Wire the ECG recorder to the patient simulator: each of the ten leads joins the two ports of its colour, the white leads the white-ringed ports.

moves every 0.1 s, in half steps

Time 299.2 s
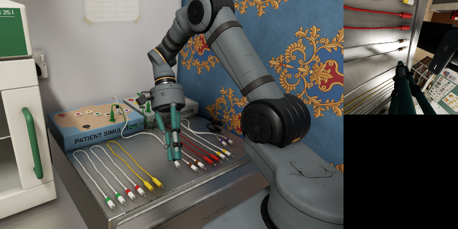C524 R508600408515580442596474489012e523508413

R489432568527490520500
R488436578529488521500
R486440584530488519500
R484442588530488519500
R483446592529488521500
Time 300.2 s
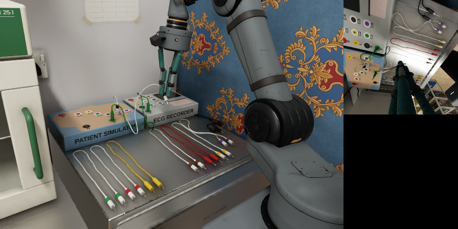C524 R500571457487599495599514507012e535498408

R482470606531490521500
R482476608533488522500
R482488606533488522500
R482496608533490522500
R482512606533490522500e528526529
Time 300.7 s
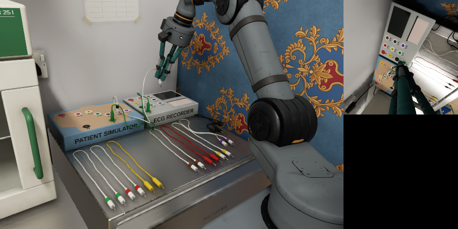C524 R495567486468592520593527524012e539503415

R482534600532488524500
R483550581532488524500
R487560557532488524500
R491558533532490524500
R499552516529492521500
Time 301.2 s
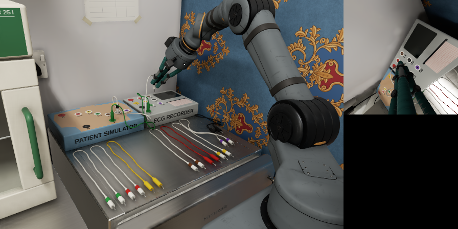C524 R491580502447575540583535543012e549509420

R504540506521494514500
R504528501
R501518498
R498510499
R500506500
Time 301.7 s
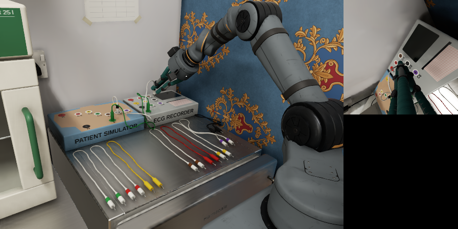C524 R492585503443570544580536547012e553512420

hold
hold
hold
R501508498499500504500
R503512499497500508500
R502512501
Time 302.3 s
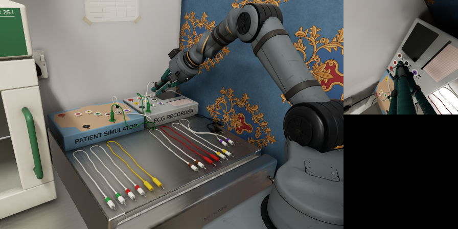C524 R492587503442569543580538547012e554514420

R500512500
R496514499
R500512500
R502510501
hold
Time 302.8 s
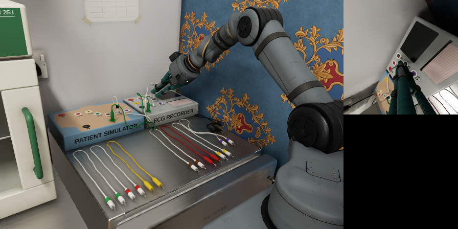C524 R492589503441568543579539547012e555516421

hold
R500516500
R500526500
R500528500
R501530498
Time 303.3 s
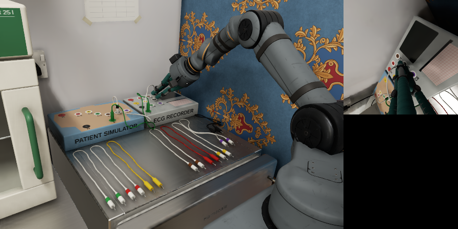C524 R492591503440567544579539548012e555517421

R502530501
R501524504
R499524504
R497522503
R499512502
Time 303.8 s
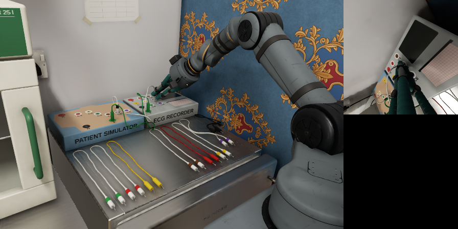C524 R492592503440567544579539548012e555518422

R499502502
hold
R500500500
hold
hold
R502502501500500500510
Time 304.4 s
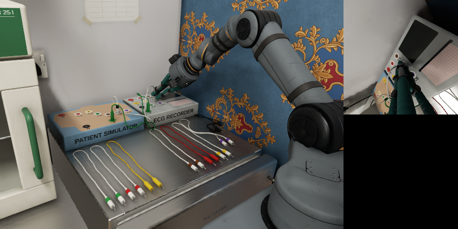C524 R492592503441568543579539547012e555517421

R502502501500500500507
hold
hold
R504490495499500497500
R513476487497502497500
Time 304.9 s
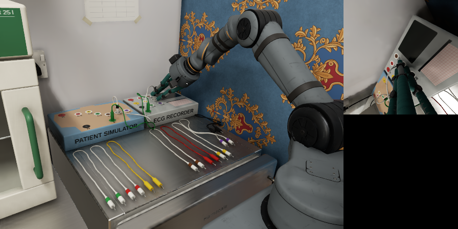C524 R492591503441569543579539547019e555516421

R524460472492502493500
R535448455482504483500
R537448437475504474500
R536456421474506472500
R536466413474508472500
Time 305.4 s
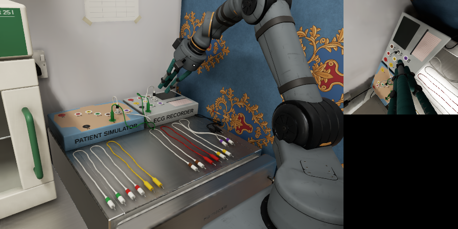C524 R502577486456584532587531537019e553498409

R535476404472506471500
R530486400473506469500
R525496398473506469500
R521502397472506471500
R519510396472506471500
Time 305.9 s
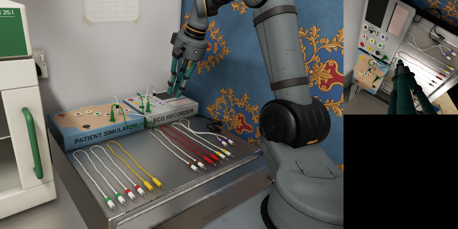C524 R508575462478597514595518527019e549493400

R515516395470506471500
R513522396472506471500
R512528398472506471500
R512532398471506473500
R512538405471506473500
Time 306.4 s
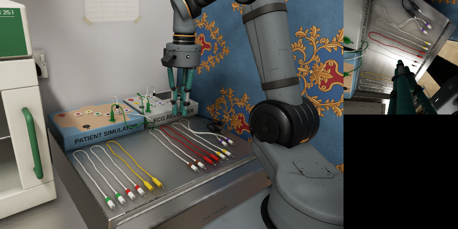C524 R512581434503599489598499518019e541491395

R510544410472506471500
R509546425472506471500e454528529
R510544442471504473500
R511536463477504479500
R505526480486504487500
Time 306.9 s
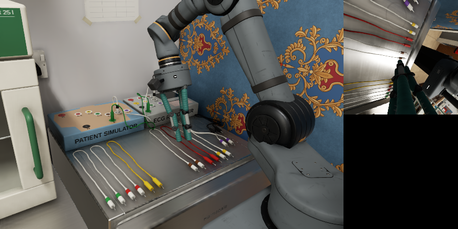C524 R515593416525590465596479516019e529498402

R503514491492502493500
R501506496
R500504500
hold
hold
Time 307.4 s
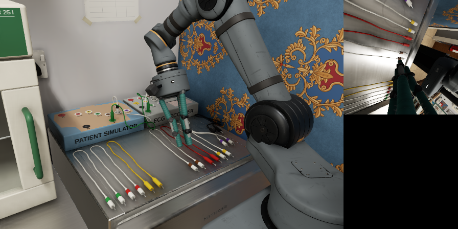C524 R515595415528588462596477516019e527501404

hold
R507514492492500493500
R512530483482502485500
R511540481476502483500
R513540481476502483500
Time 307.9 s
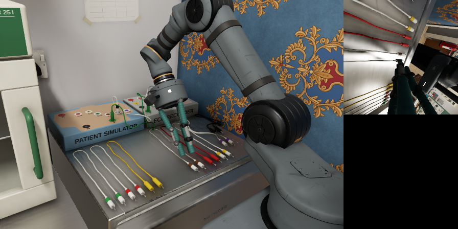C524 R517602412536578449593470519019e521507410

R512536483482500485500
R508532490489500490500
R504524495493500495500
R501516496498500499500
R501508498
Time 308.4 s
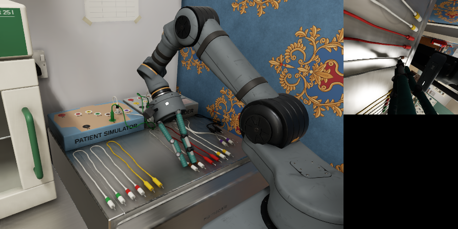C524 R519608409541571443591465522019e516517416

hold
hold
R500506500500500500490
R501506498500500500490
R501506498500500500490
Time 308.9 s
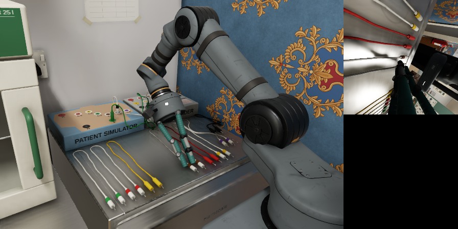C524 R518608409541571443591465521014e516517416

R504504501500500500485
hold
hold
hold
hold
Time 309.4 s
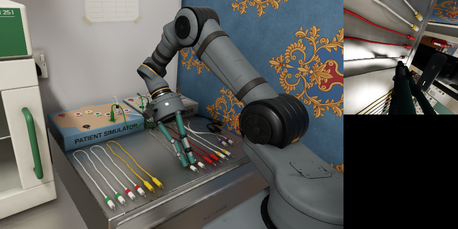C524 R518608409540571443591466521012e516517416

R499492504506500502500
R493474508515502505500
R478452516523506508500
R464436526528508510500
R453430532530510510500
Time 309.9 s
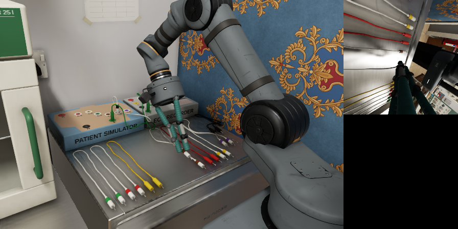C524 R513597414532584456594469510012e520507409

R446428539532510511500
R443430542534510512500
R440434545534510512500
R435438547534510512500
R434442549534510512500
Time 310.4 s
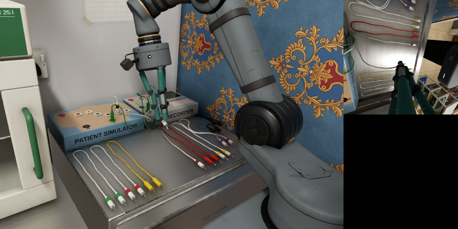C524 R496578426519597483598479492012e522497398

R432444550534508512500
R429448552533508514500
R426452555535510514500
R425458557536510512500
R423464558534510512500
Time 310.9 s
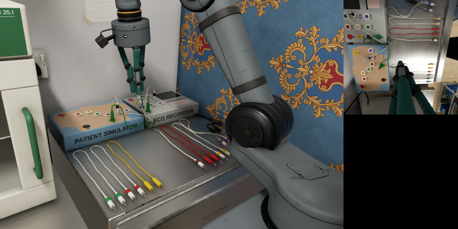C524 R477564441508599513598495479012e516496393

R420474559534510512500
R420490561536508512500
R418508560537508515500
R426530555537508515500e479518495
R439556547538508513500e487520495
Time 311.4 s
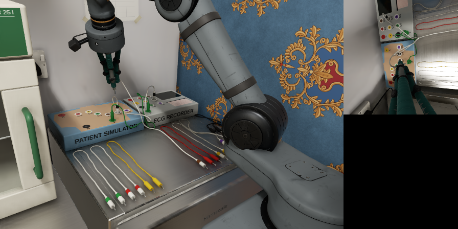C524 R456566457500590544595514471012e505501392

R458570534537508515500
R474570521535508514500
R487562508533508514500
R494550504530506512500
R497540501520504509500
